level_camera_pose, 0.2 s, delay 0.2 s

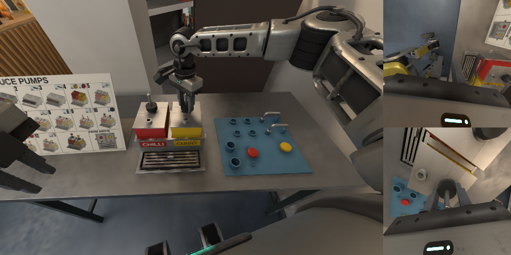R -20 338 406, 0 100 -1, -70 1 71, 41. L -261 235 93, 0 100 0, 10 0 100, 22. Base. Head -17 49. Camera 1267, 0 75 66, 100 0 0
R495584352500600499430501571041 L435559273500600500510500600022 B500500500 E500500

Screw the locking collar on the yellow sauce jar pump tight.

R495584352500600500509500600031
